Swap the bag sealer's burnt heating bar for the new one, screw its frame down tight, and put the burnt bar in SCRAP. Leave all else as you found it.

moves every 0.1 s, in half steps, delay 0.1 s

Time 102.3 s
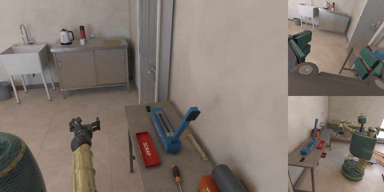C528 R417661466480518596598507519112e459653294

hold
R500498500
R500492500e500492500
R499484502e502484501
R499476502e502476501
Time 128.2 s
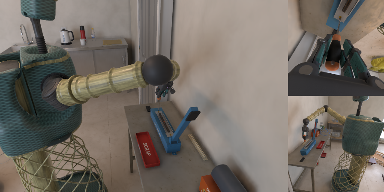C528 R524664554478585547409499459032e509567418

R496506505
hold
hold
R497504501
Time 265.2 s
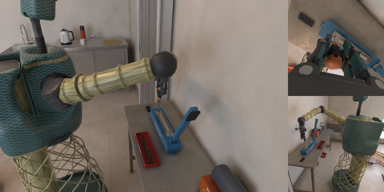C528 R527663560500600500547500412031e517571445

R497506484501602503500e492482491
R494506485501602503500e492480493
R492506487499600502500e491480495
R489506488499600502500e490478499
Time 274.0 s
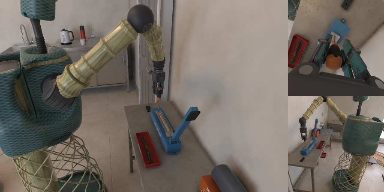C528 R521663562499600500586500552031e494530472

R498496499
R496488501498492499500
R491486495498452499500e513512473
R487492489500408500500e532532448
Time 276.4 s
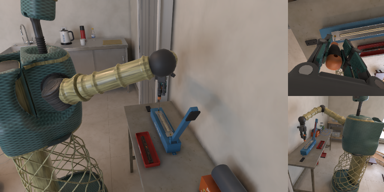C528 R527661558500600500486500401031e516568442

R495500520500396500500e509520511
R492500516501398498500e508520513
R494500513501432498500e505514504
R499502504500474500500
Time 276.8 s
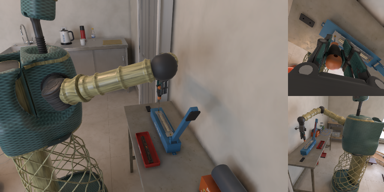C528 R527662561500600500557500418031e518573444

R500504500
R500506500
R500510500
R500510500500502500500
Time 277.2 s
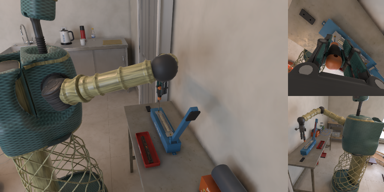C528 R527663561500600500562500421031e518574444

R499508496500536500500
R502508488500578500500e496488494
R501506485501598503500e495488490
R498506482501602503500e493484489
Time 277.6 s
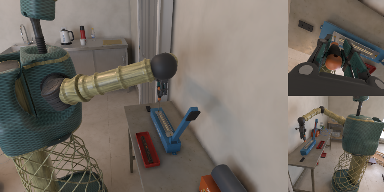C528 R527664560500600500528500404031e517573444

R495506484501602503500e492482491
R492506485501602503500e492482493
R492506487499602504500e491480495
R489506488501600504500e492480499
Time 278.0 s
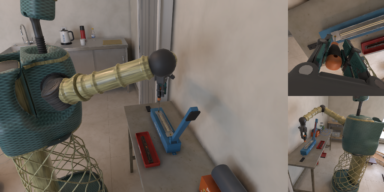C528 R526664556501600501453501412031e516568441

R487506489501600503500e492478499
R484506490499600502500e490476503
R485506495499600504500e489474507
R484506499499600504500e489472513
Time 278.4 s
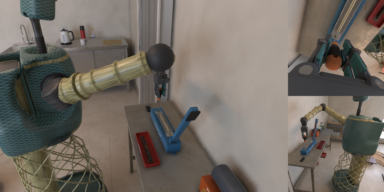C528 R524664554502600501405502468031e513563441

R483506501499598504500e490470518
R484506503501598504500e489470520
R484506505501600504500e488470523
R484506509501602504500e486468529
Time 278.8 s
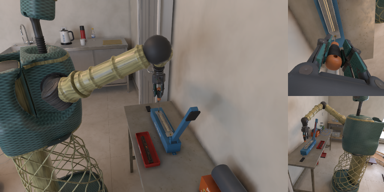C528 R521664554502600500409501541031e510555444

R487506513501602504500e485468533
R490506518501604504500e485468539
R492506518501604504500e485468539
R496506518503604503500e482468540
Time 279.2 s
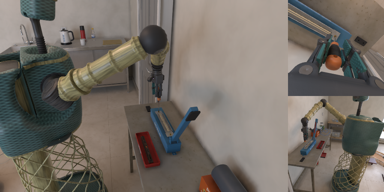C528 R518664557501600499465501593031e506547452

R499506516503608503500e478466539
R502506518503608503500e477464543
R505506516503608503500e474464546
R506506513502590501500e476472538
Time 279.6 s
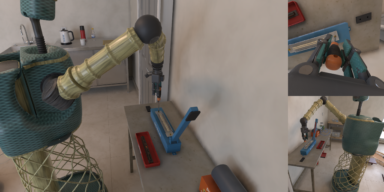C528 R518664560500600499543501590031e501539461

R504506506502546501500e487488519
R502504501502514501500
hold
hold
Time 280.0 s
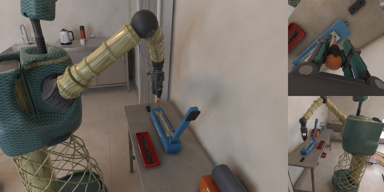C528 R519664562500600500569500573031e498534467

R500494500
R499482497500492500500
R496464486500456500500e509506455
R495454471500416500500e518520428
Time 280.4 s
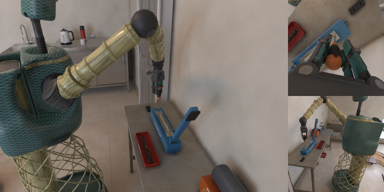C528 R519661561500600500563500578031e497534465

R498470455500400500500e521530419
R503492448498398499500e523540419
R509502442498400499500e522546417
R514500435498402499500e516546410
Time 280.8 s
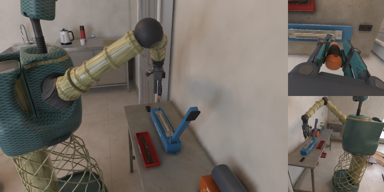C528 R519656551500600500493500600031e502540448

R516500427501402498500e510546408
R522500423501404498500e504546406
R524500424498408499500e499546409
R525500426498410499500e495546414
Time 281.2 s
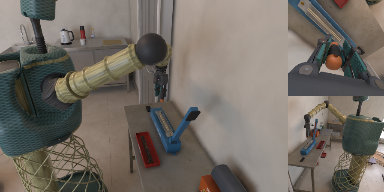C528 R524656535500600501428500569031e504550427

R527500427498410499500e491544419
R529500427499410497500e490544423
R528500429499410497500e490552425
R529500434499410497500e488556428
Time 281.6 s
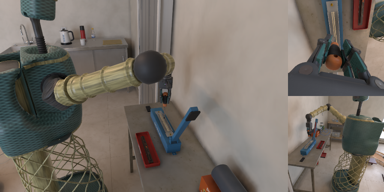C528 R530656518500600501400500507031e502561408

R529500438498410499500e486550436
R526498443498410499500e486540449
R524500449499410497500e484532454
R522502455499408497500e486530461
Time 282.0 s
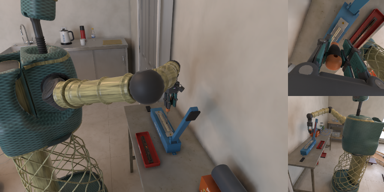C528 R536656505500600500419500442031e499572394

R520502460498408499500e488528466
R517504468500406500500e490522473
R512508477501402498500e494522481
R507512485499400497500e498522487
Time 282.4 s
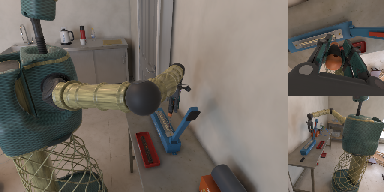C528 R541657496500600501477501403031e496578386

R499516496499400497500
R497516501500412500500
R499508504500450500500
R499500502500484500500
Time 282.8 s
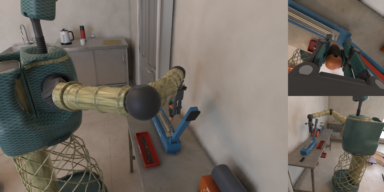C528 R541661495499600500543501410031e496581384

R497498501
hold
hold
R502502501
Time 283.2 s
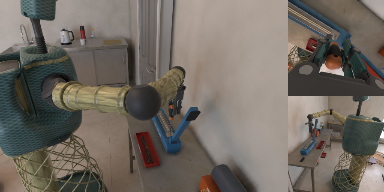C528 R541661495500600500546501411031e496581385

R504504499
R503506499
R500508500
R497510501
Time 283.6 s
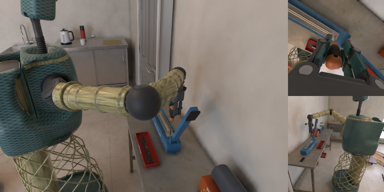C528 R542662495499600500546501411031e497582385

R497510501
hold
hold
R502508494500542500500e498510493
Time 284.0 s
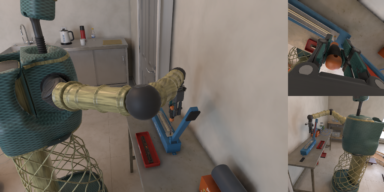C528 R542662495500600500546500411031e497582385

R502508488502586501500
R499506485502602501500
R497506484502604501500
R494508485501602503500e491508484
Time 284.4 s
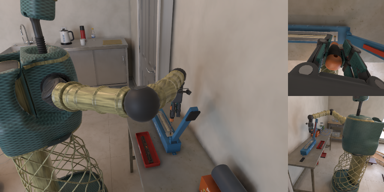C528 R542662492501600500487500401031e496582383

R492508487501602503500
R487508487501602503500
R487508489502600501500e490504486
R485506493501598503500e492508487
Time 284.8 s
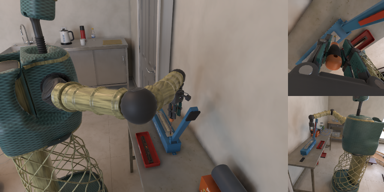C528 R540662489501600500422501438031e493582380

R485506495501598503500
R484506499501598503500
R483506501501598503500
R482506502499600502500e499500497
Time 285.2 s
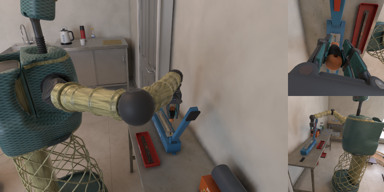C528 R537662488501600500400501507031e491582378

R484506505501600503500
R487506508501598503500
R487506513499598504500
R489504515499598504500e508486515
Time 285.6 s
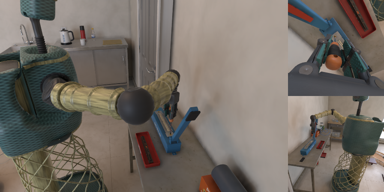C528 R534663489501600501432500573031e491581378

R490504516499598502500e508488515
R495504515501598503500e509486518
R499504515501598504500e510484520
R502504518501600504500e509480522
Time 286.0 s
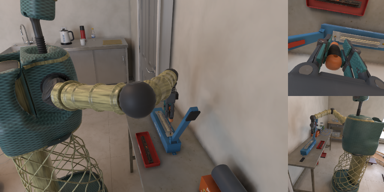C528 R532663492501600500499500600031e492577381

R502504518499602502500e509480522
R506504515499604502500e509482522
R510504514501604503500e507482522
R513504511501602503500e506482519
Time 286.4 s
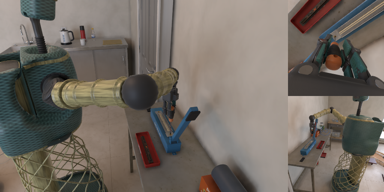C528 R534663496500600500570500572031e494573386

R512504508499588502500e507486517
R506504506500552500500
hold
hold
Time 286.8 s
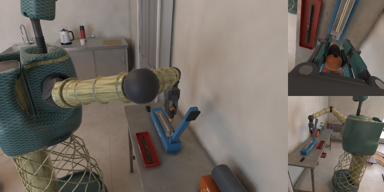C528 R536663497500600499596500528031e495569389

hold
R498496499
R496488499500492500500
R491486497500456500500
R487490496500418500500e496514486
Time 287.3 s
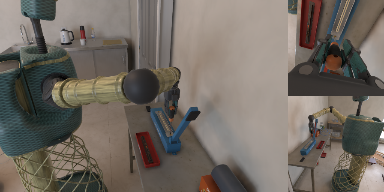C528 R536662497500600500595500530031e495569389

R486496491500402500500e496522482
R489500488498400499500e494522479
R492500487498400499500e494520481
R494498485498400499500e493518478
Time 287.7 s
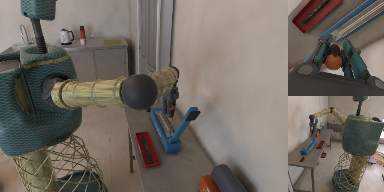C528 R533661495500600500554500584031e494573385

R495498484500402500500e492520480
R499500485500402500500e493518483
R503500486499400497500e493516483
R506498487499402497500e494516485
